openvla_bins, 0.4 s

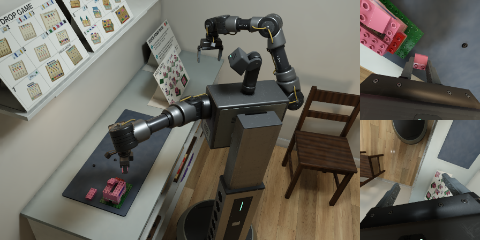R 163 -343 1886, -6 75 66, -97 10 -21, 110. L -291 260 1778, -6 75 66, -14 -66 74, 31. Base. Camera 2266, 6 -75 -66

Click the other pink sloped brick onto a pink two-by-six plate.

128 128 128 128 128 128 255 127 132 114 124 173 167 0 128 128 128
